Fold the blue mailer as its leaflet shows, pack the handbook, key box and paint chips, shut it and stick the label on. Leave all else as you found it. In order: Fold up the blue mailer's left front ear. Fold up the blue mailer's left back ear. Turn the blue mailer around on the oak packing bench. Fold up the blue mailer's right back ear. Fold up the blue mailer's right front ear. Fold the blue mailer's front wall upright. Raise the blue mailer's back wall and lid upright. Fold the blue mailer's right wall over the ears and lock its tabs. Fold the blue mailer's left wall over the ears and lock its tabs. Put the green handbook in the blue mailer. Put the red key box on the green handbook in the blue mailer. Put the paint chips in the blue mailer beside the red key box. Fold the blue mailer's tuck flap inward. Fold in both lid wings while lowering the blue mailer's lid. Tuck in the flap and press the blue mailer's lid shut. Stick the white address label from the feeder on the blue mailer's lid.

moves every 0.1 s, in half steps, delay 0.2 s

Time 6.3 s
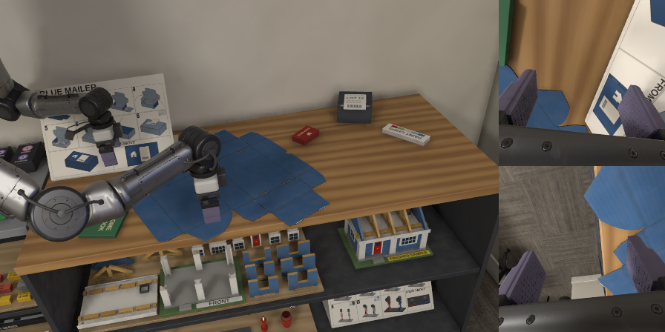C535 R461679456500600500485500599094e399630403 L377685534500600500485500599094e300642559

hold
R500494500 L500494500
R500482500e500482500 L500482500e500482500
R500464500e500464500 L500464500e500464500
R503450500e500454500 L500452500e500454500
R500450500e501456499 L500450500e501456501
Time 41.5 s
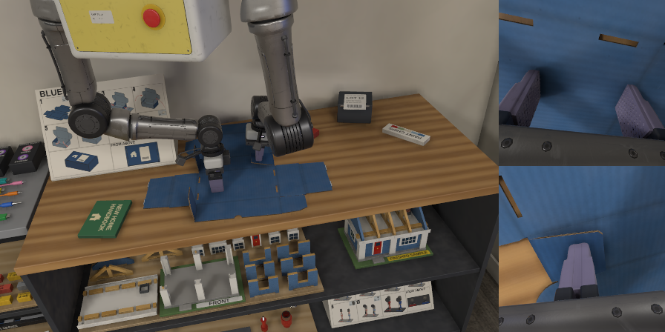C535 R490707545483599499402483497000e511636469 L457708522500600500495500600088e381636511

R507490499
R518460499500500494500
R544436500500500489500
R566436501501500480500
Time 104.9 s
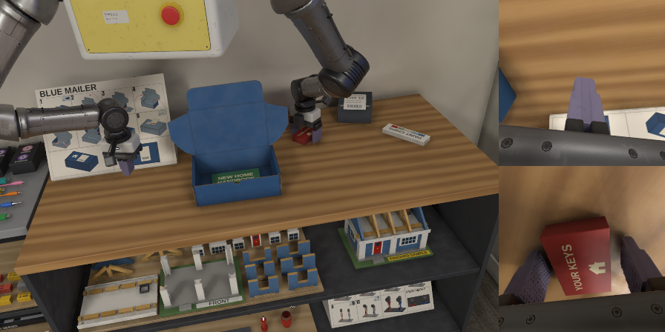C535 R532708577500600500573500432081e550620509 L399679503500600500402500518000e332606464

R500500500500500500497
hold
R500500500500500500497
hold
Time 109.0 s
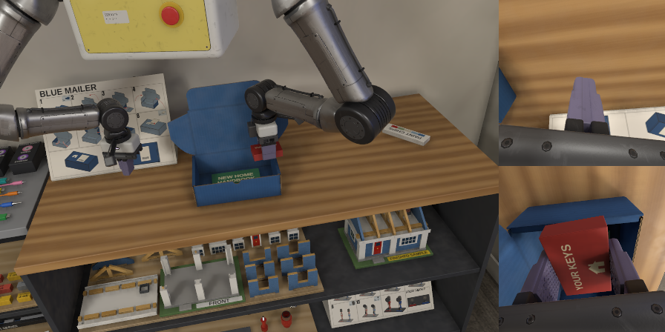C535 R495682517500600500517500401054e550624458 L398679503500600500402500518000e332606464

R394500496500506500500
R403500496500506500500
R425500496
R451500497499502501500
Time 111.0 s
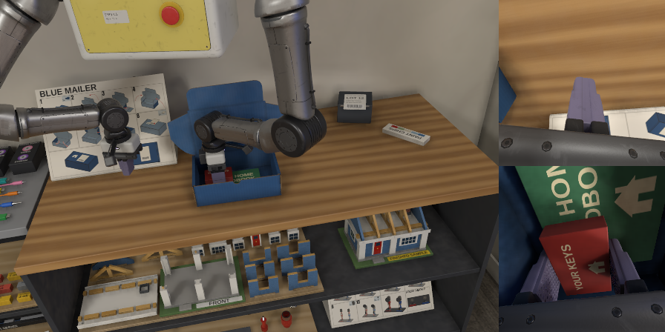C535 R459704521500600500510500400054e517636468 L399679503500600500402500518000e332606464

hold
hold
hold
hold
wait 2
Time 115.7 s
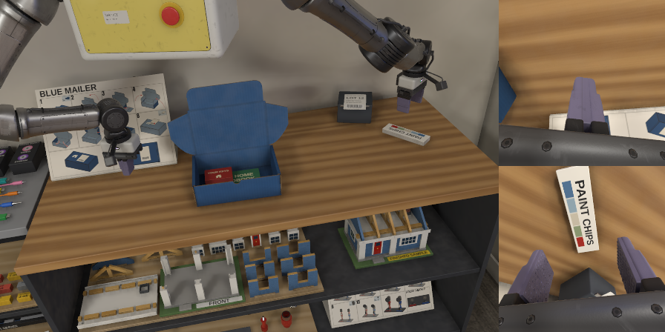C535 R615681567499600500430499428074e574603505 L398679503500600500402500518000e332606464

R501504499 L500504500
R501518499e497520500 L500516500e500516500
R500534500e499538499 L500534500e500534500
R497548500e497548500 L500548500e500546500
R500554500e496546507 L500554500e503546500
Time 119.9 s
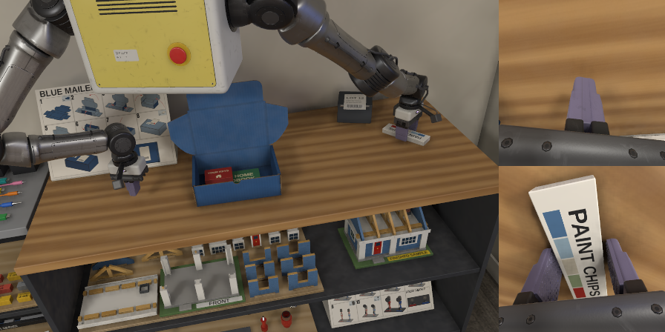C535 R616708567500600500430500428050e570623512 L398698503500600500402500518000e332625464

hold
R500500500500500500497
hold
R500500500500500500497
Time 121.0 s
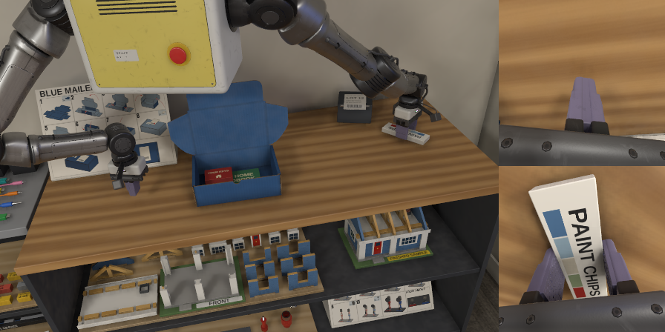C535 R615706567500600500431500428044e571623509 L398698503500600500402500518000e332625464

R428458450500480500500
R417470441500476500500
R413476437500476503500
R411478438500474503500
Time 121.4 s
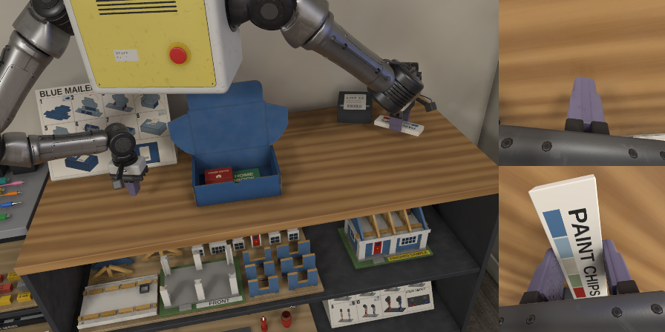C535 R605695560501600500438500422044e577623487 L398698503500600500402500518000e332625464

R413476439500474500500
R413476439500474500500
R411478441499476501500
R410482442499476501500
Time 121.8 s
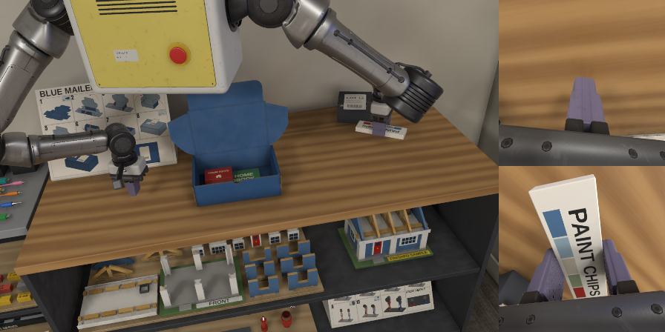C535 R586690546501600500453500412044e581619469 L398698503500600500402500518000e332625464

R407486445500476503500
R404490448501476501500
R402492452500476500500
R401494453499476501500e484512477
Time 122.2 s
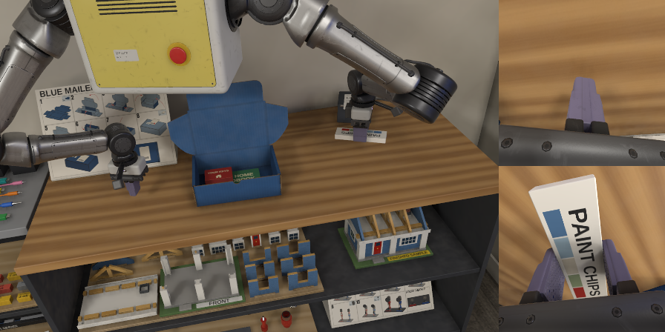C535 R565685533500600500472500404044e583613456 L398698503500600500402500518000e332625464

R402494455499476501500
R401496453500478500500
R401494456500480500500
R399494460499480501500
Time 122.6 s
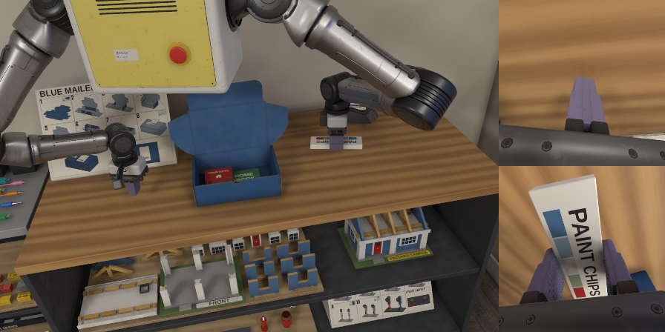C535 R544684523500600500489500401044e579616452 L398698503500600500402500518000e332625464

R399496469499484501500
R396498477500488500500e441560495
R393498483500492500500e429566498
R391498487500494500500e425566505
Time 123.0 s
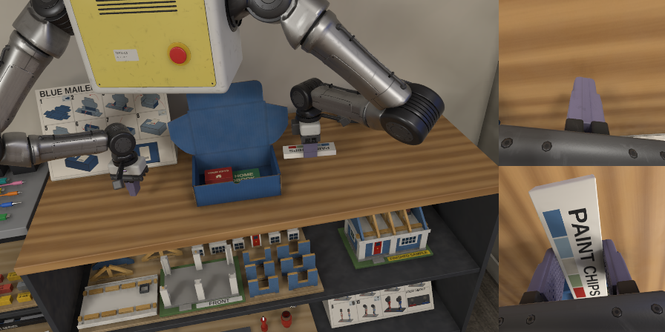C535 R523683515500600500502500400044e570626451 L399698503500600500402500518000e332625464

R391498490500494500500e422564510
R393498488499494501500e419558510
R396498488499494501500
R403498490
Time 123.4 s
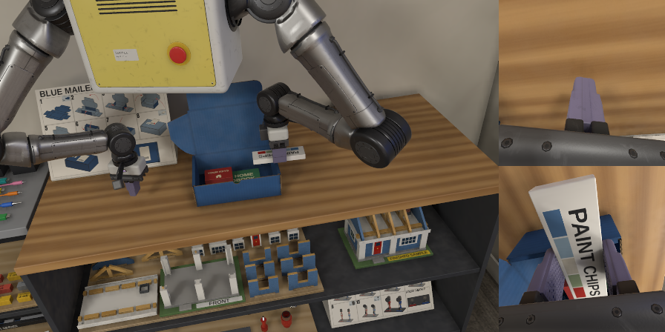C535 R503683512501600500506500400044e558636452 L398698503500600500402500518000e332625464

R425498494501496501500
R449498496
R475500496
hold
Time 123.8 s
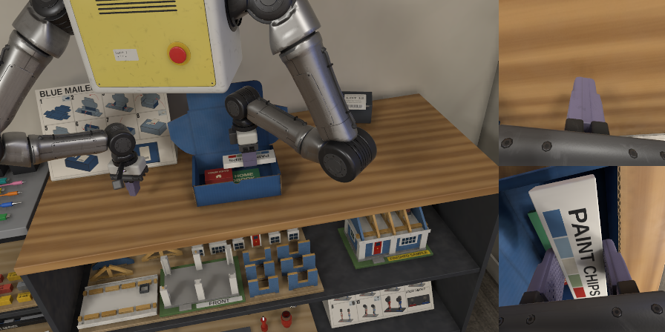C535 R483682510500600500509500400044e542645454 L398698503500600500402500518000e332625464

hold
hold
R500532500
R500564500
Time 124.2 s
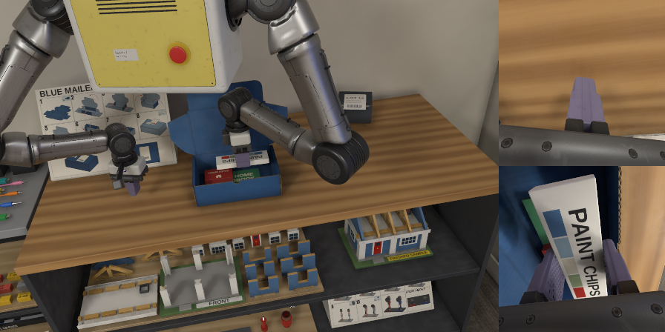C535 R480682510500600500510500400044e539647454 L398698503500600500402500518000e332625464

R500576500
R500572500
R500560500
R500546500
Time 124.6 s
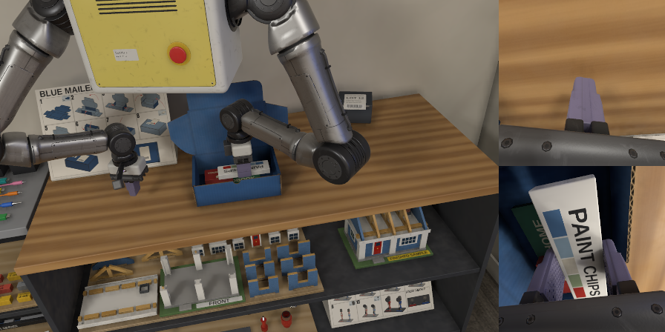C535 R480693509500600500510500401044e540646454 L398698503500600500402500518000e332625464

R500528500
R500516500
hold
hold
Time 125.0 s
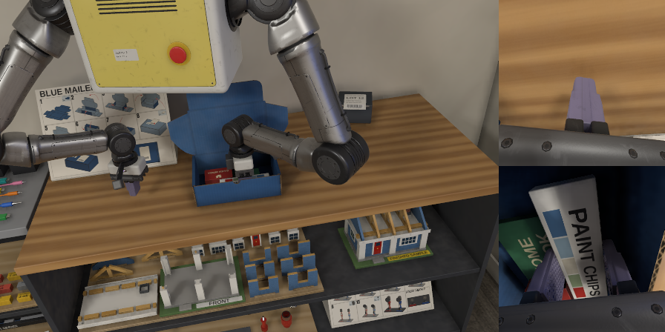C535 R479704509500600500510500401044e539647454 L398698503500600500402500518000e332625464

R501500501
hold
R500500500499500499510
hold
hold
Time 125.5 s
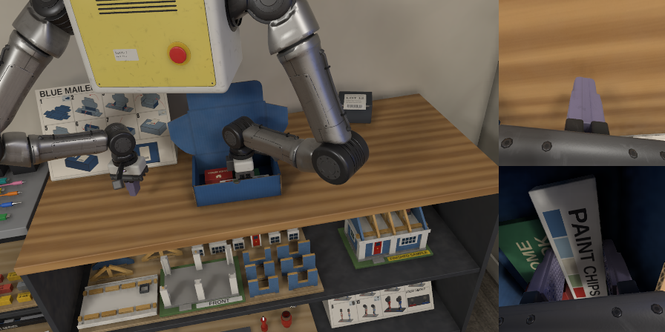C535 R480704510500600500510500400044e539647454 L398698503500600500402500518000e332625464

hold
hold
hold
hold
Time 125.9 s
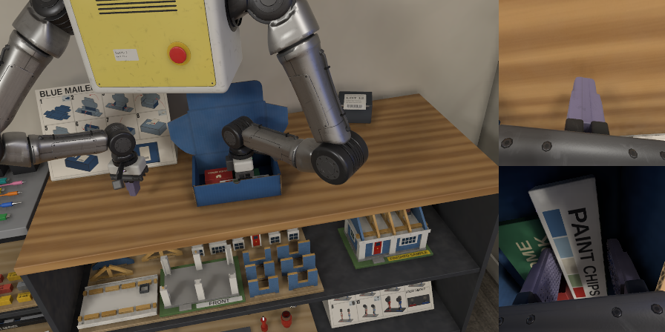C535 R480704509500600500510500401054e539647455 L398698503500600500402500518000e332625464

hold
R500496500 L500496500
R500486500e497488494 L500486500e500488500
R500474500e497472494 L500472500e500472500
R500460500e499460496 L500460500e500460500
R501450501e501456499 L500450500e497456500
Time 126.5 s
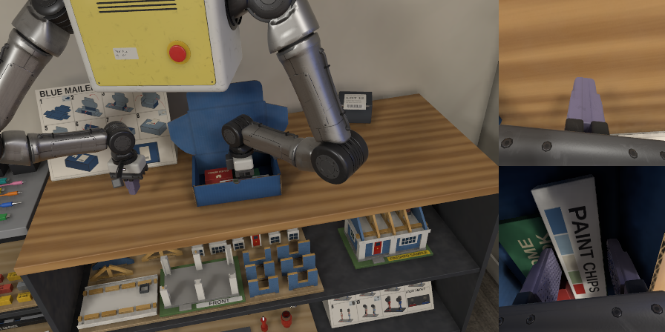C535 R480702509500600499510499401054e539646454 L399696503500600500402500518000e331624464

R500448500e503456500 L500450500e497456500
R500452500e503456500 L500452500e499456499
R500458500e500456500 L500456500e500458500
R500460500e500458500 L500460500e500458500
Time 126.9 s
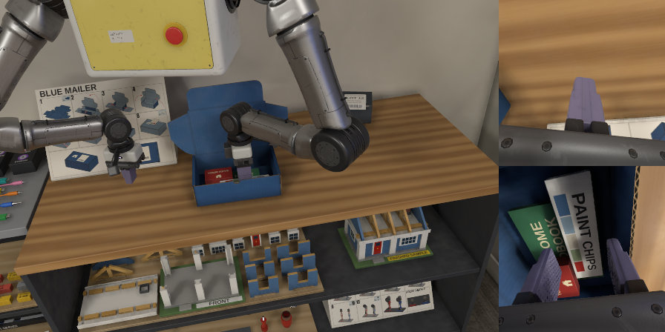C535 R480691509500600500510500401054e539635454 L398684503500600500402500518000e331613464

R500460500e500458500 L500462500e500458500
R500458500e500458500 L500458500e500458500
R500458500e500458500 L500458500e500458500
R500460500e500458500 L500458500e500458500
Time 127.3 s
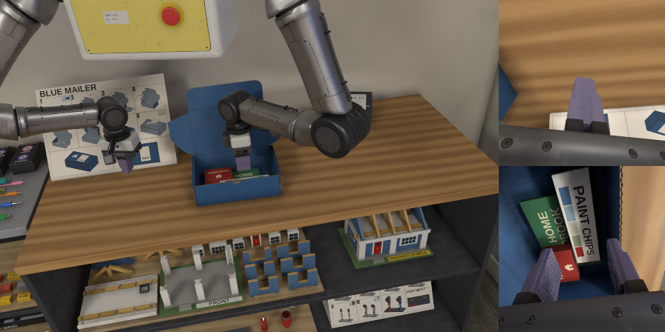C535 R480683509500600500510500401054e539628454 L398677503500600500402500518000e331606464

R500460500e500458500 L500460500e501458499
R500466500e500458500 L501466499e503460500
R500476500e499464499 L500478500e504468502
hold
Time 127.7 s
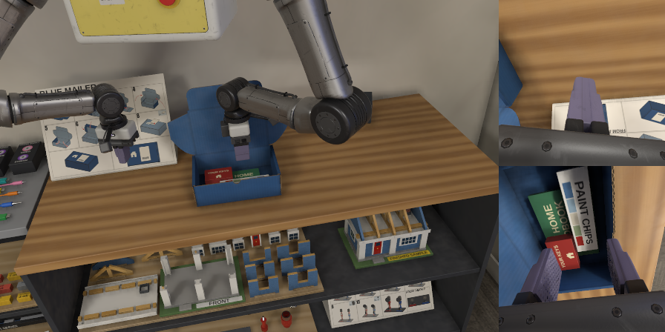C535 R480674509500600500510500401054e539619454 L398668503500600500402500518000e331597464

hold
R500500500
hold
L500498500
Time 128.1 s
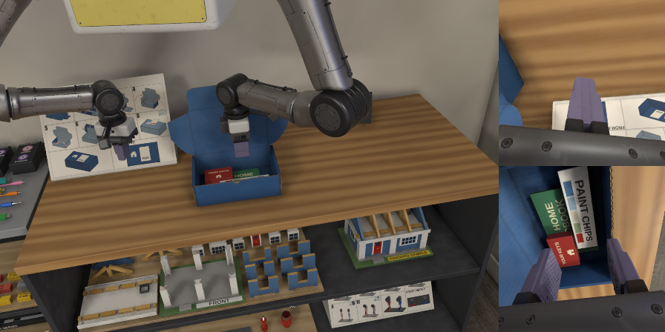C535 R480673509500600500510500401054e538615454 L398666503500600500402500518000e332593464

Re508500509
Re529498533
Re548494557
Re552490569
R499500501e547488571
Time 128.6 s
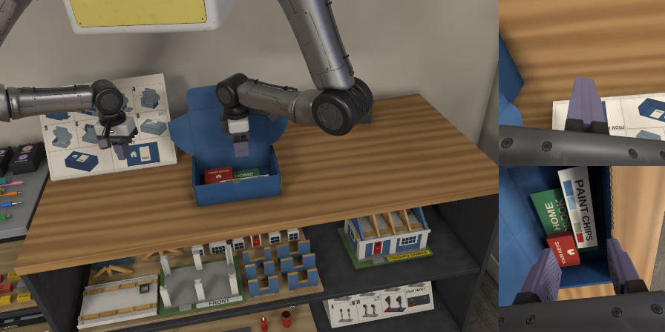C535 R479672509500600500510500401054e541615457 L398666503500600500402500518000e332593464

Re543488572
R500500500e539486573
Re533484573
Re529482574
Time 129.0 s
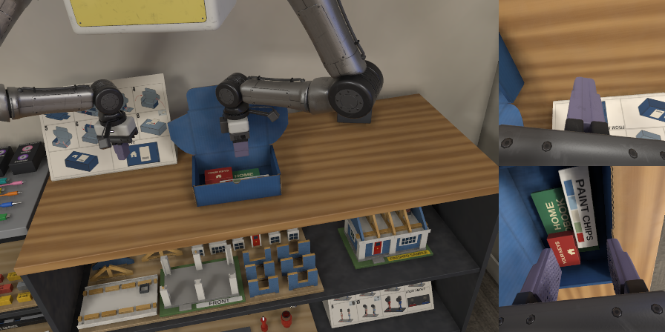C535 R479673510500600500510500400054e552612476 L398666503500600500402500518000e332593464

Re522480576
Re518478577
Re513478575
Re509478577
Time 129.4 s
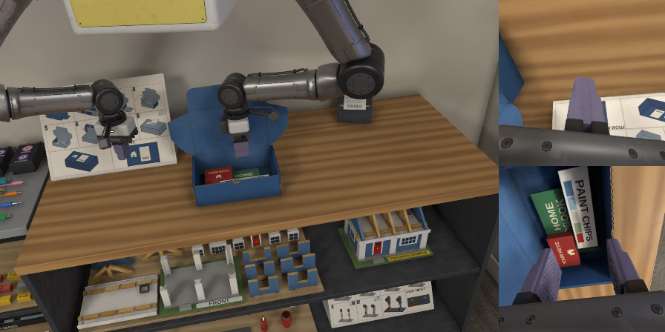C535 R480672509500600500510500400054e557608491 L398666503500600500402500518000e332593464

Re505476578
Re498472579
Re495476565
R500500500500500500500
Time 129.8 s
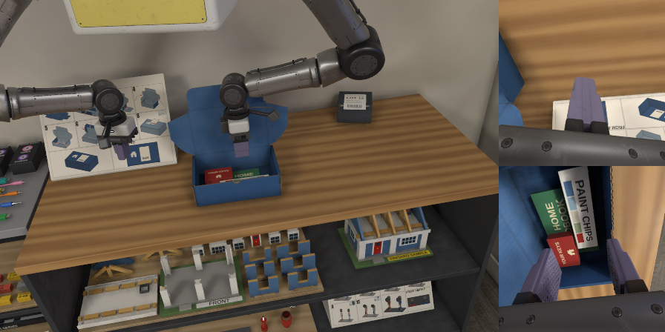C535 R480673509500600500510500400054e558604504 L399666503500600500402500518000e332593464

hold
hold
R503478509500522500490 L507498519502502487540
R505456514500544500500e517494486 L514498539502502476540
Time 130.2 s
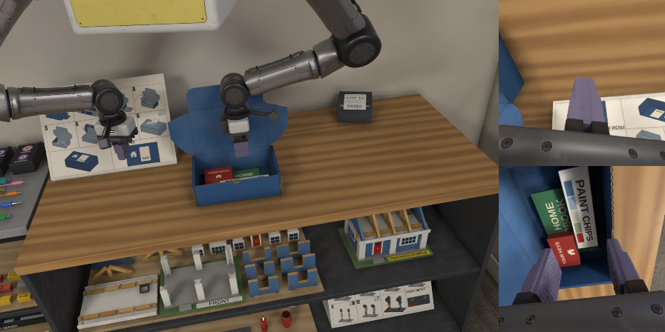C535 R480673509500600500510500400054e557601512 L398666503500600500402500518000e332593464

R507444519500558500500e519494482 L517498547504502472540
R508440520500564500500e519496479 L518500546504502472540
R508438520500566500500 L521500546505504470540
R508438520500566500500 L524500549505504470534
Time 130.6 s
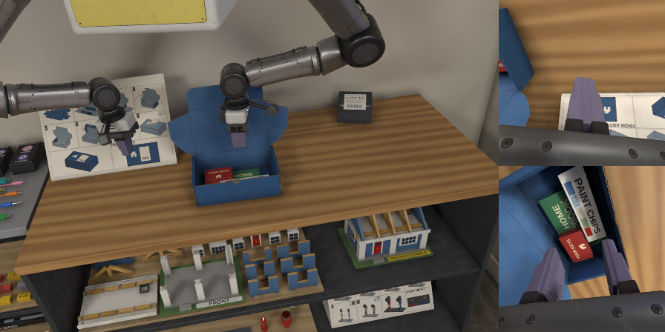C535 R480665512500600500483500401044e560600509 L401666509513599502403513519002e329592469

R506438521500564500500 L526502547504504472500
R505436523500564500500 L526504547502502473500
R503432527500566500500 L530506549504502475500
R502430531500566500500 L531508548503502477500
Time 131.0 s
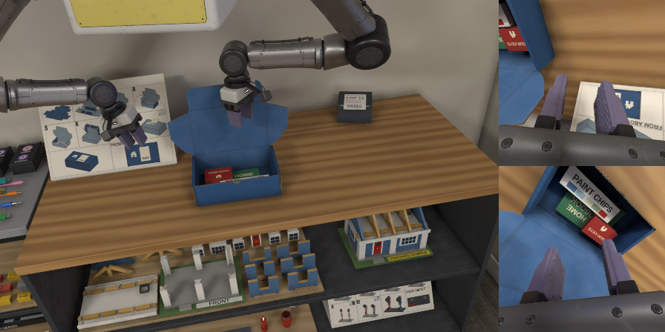C535 R482652516500600500439500420044e563600504 L406666519534594504408532523038e326592477

R499432540500562500500e483506514 L530508540502502482500
R494442549500558500500 L526508536502502484500
R493460559500550500500 L522508529503502486500
R494480563500540500500e479500536 L516506523502500487500
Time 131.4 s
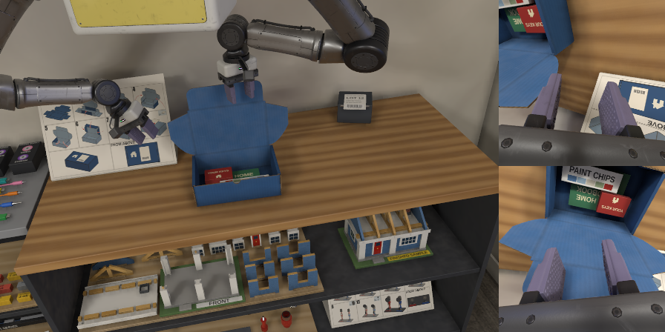C535 R482635524500600500408500462044e560602505 L413668530550586505415547525045e327596486

R494494555501528499500e490488545 L512504516500500492500
R496500542501518499500e495488535 L510502513
R498502521
R498502507
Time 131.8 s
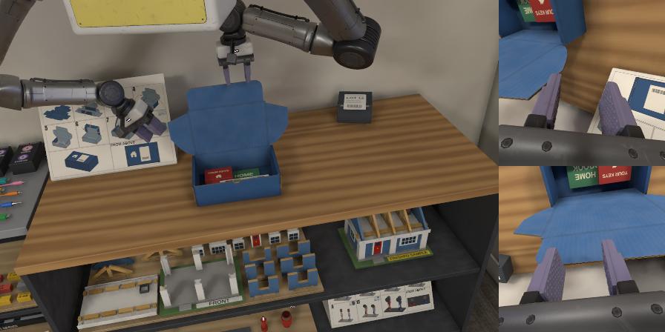C535 R481631535500600500401500486044e557602511 L416669534556582506419553526045e328598489

hold
L500500500
R501502499
R500510500
R500516500
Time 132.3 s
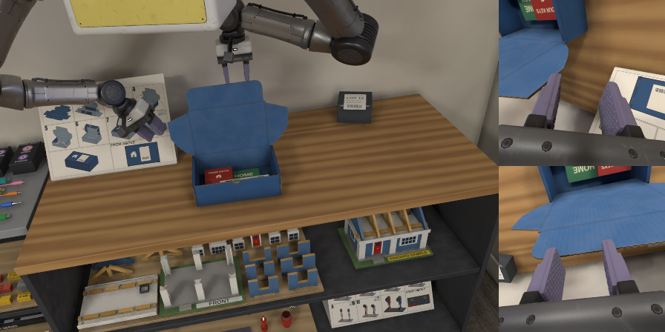C535 R480632538500600500401500490044e557601513 L416669535556582506419553526045e328598490

R499516501
R500514497
R502508479
R504510458
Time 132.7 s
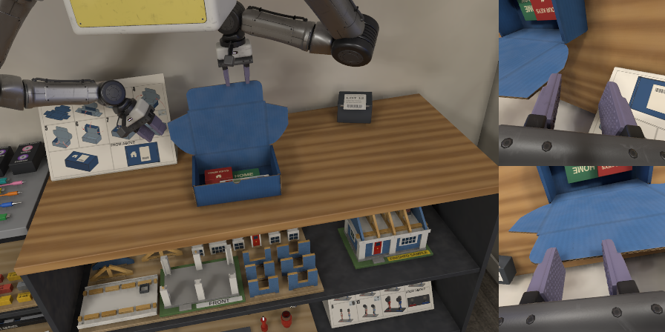C535 R480634538500600500401500490044e557601512 L416669535556582506419553526045e328598490

R506514442
R506518439
R506522448497500500500
R504526458
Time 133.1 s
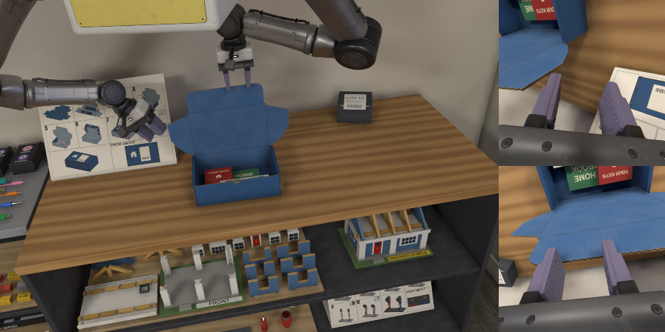C535 R481635531500600501401500490044e558602508 L416669535556582506419553526045e328598490

R504536461
R504546461
R504556463
R504558472
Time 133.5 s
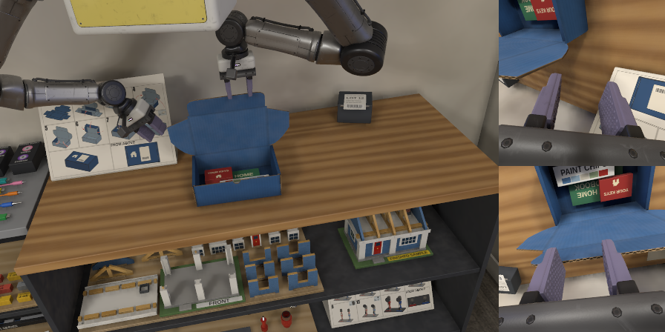C535 R482639521500600500401500490044e561603499 L416669535556582506419553526045e328598490

R502558482e505500479
R502556490e502500487
R500548500
R500542506
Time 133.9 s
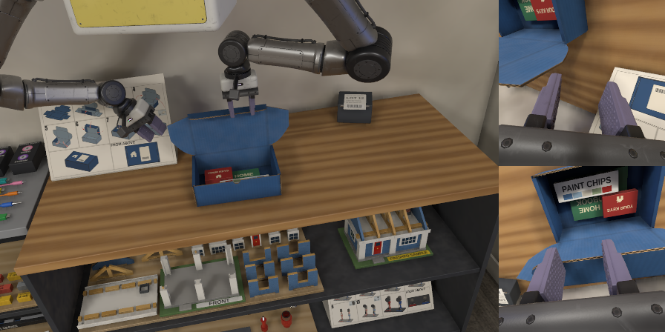C535 R483649516500600500401500490044e562604495 L416669535556582506419553526045e328598490

R500534511
R498530516
R500524517
R498514516
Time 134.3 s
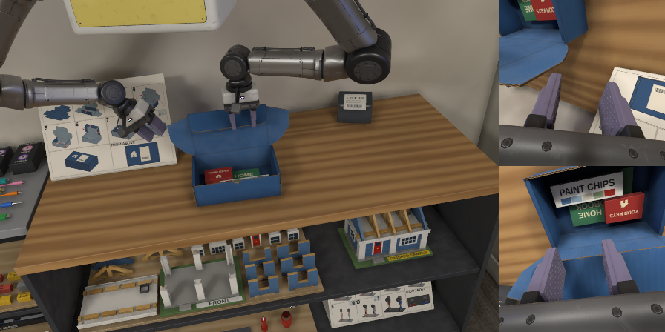C535 R483657516500600500401500490044e561605494 L416669535556582506419553526045e328598490

R500490503
R502464493
R501440499
R502426514e508488526
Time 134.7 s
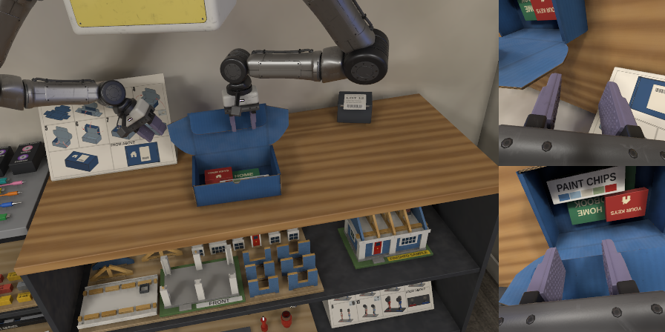C535 R482659519500600500401500490044e560605495 L416669535556582506419553526045e328598490

R518430530500498503500
R539446538501496507500
R557468540501492513500
R564486539501488521500
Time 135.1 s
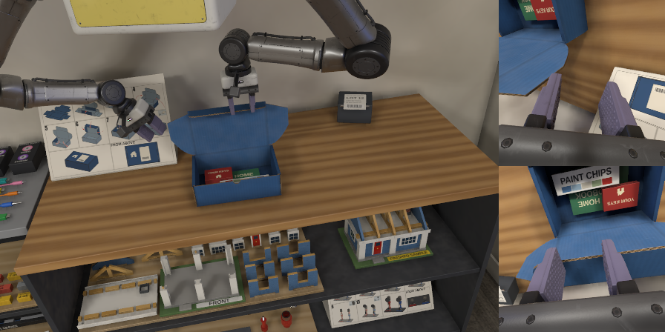C535 R484646521499600500401499489044e563602498 L416669535556582506419553526045e328598490

R567504539501486527500
R570514539503484530500
R568522537505484531500
R568528535502482531500
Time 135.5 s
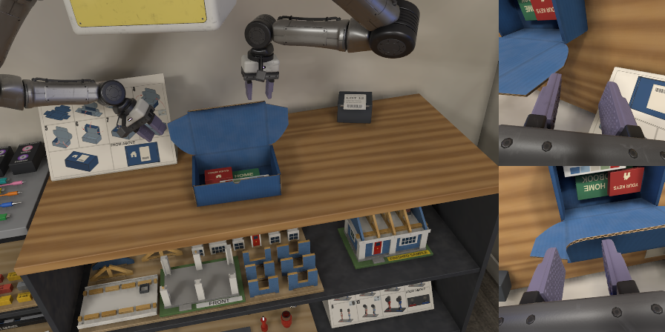C535 R497642529485599500403485482044e577589496 L416669535556582506419553526045e328598490

R568538535502482531500
R568544535503484530500
R567552530503484530500
R560556529503484530500
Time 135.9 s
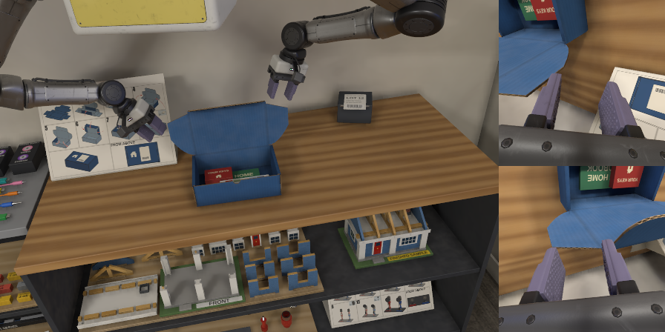C535 R511648537463593498412464469044e587577490 L416669535556582506419553526045e328598490

R543562525502488523500
R525566521501492516500
R507558513503494509500
R497542506
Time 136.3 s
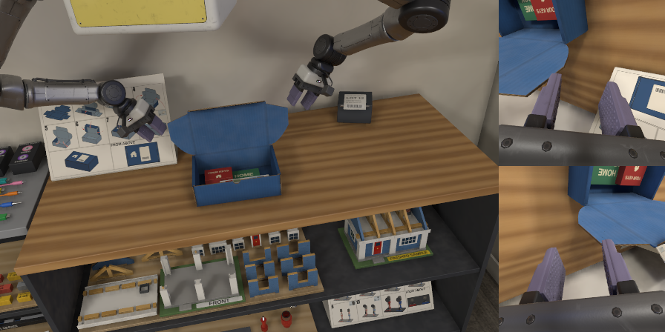C535 R524662544445583494425448460044e586579490 L416669535556582506419553526045e328598490

R496522501
hold
R500500500
hold
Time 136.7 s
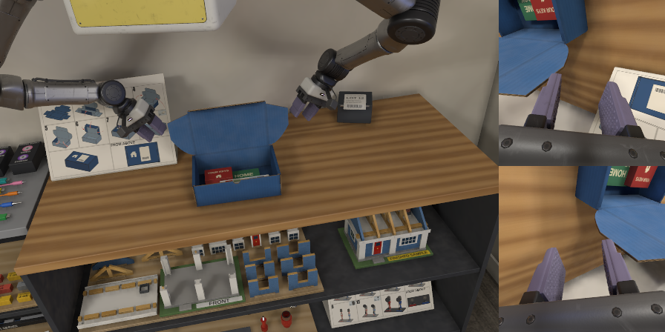C535 R524669545443582494427446458044e583582492 L416669535556582506419553526045e328598490

R499500501 L503500500
R490500501 L513500502500502497500
R483500500 L521500502
R483500494503498500500 L518500499504504499500
R489500488508492500500 L513500490508508500500
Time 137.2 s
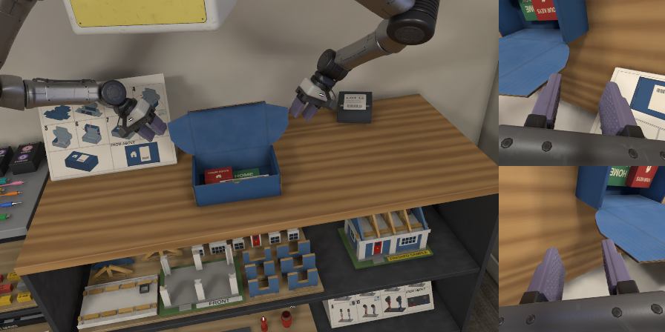C535 R523669546443582494427446458044e583583492 L417669535557582506420554526045e329599490

R493500484516484502500 L510502488516516502500
R492500483523478501500 L512502483523522503500
R489502477527474502500 L515502481525526504500
R485504473527470502500 L519504474527528505500
